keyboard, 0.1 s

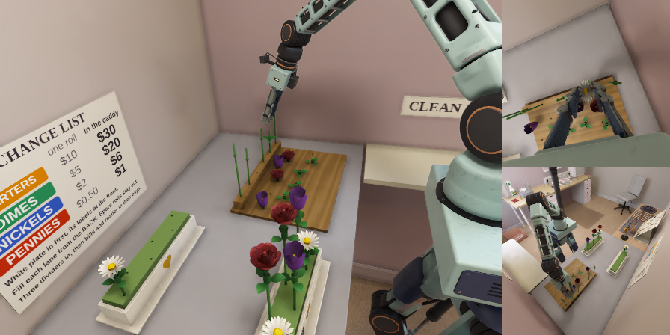R 26 425 976, -32 94 15, 44 1 90, 32. Base. Camera 615, -4 54 84, 100 8 0

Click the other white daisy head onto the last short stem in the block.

> f1 x9
